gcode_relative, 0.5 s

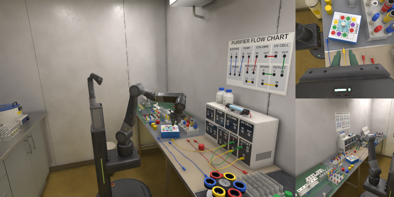R 438 -243 157, 3 50 -86, 100 -6 0, 26. Base. Camera -113 -1433 683, 26 94 -23, 96 -28 -4

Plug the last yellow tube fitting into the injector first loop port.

G91 G1 X-5.6 Y8.3 Z-48.6 A-0.4 B-0.1 C3.0 S25.7
